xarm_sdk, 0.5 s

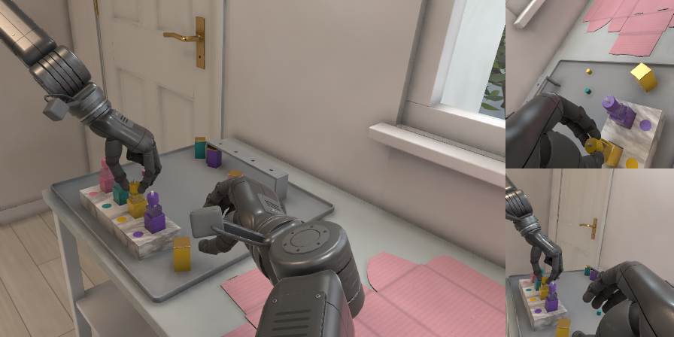R 430 -184 158, -9 71 -70, 66 57 50, 36, tips 15 21 124, 21 72 125, 4 72 125, -12 73 122, -28 75 109. L 456 76 99, -1 1 -100, -80 60 1, 11, tips 16 -34 124, 23 -61 125, 7 -60 125, -10 -43 56, -22 -42 51. Base. Camera 149 -551 472, 62 65 -44, 74 -68 5
right.set_servo_cartesian([430.4, -184.2, 158.1, 144.7, -31.0, 150.9])
right.set_gripper_position(323)
right.move_thumb(15.0, 20.9, 124.5)
right.move_index(21.0, 72.3, 125.4)
right.move_middle(4.1, 72.3, 125.4)
right.move_ring(-12.4, 73.0, 121.7)
right.move_little(-27.6, 74.8, 109.4)
left.set_servo_cartesian([455.6, 75.8, 98.8, 179.6, 0.1, -126.8])
left.set_gripper_position(98)
left.move_thumb(15.6, -34.2, 123.7)
left.move_index(23.4, -60.8, 125.1)
left.move_middle(6.5, -59.8, 124.8)
left.move_ring(-10.4, -42.7, 55.9)
left.move_little(-21.9, -41.7, 51.1)
base.move(0.0, 0.0, 0.0)

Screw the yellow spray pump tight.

right.set_servo_cartesian([430.6, -184.9, 158.4, 144.6, -31.0, 150.9])
right.set_gripper_position(324)
right.move_thumb(15.1, 20.5, 124.5)
right.move_index(20.9, 71.9, 125.7)
right.move_ring(-12.5, 72.9, 121.8)
right.move_little(-27.5, 75.1, 109.4)
left.set_servo_cartesian([457.1, 74.4, 99.0, 179.9, 0.1, -162.1])
left.set_gripper_position(0)
left.move_thumb(15.5, -42.6, 121.2)
left.move_index(22.6, -55.7, 122.9)
left.move_middle(5.5, -54.8, 122.8)
left.move_ring(-10.6, -43.0, 55.7)
left.move_little(-21.5, -41.6, 51.1)
base.move(-0.1, 0.0, 0.0)
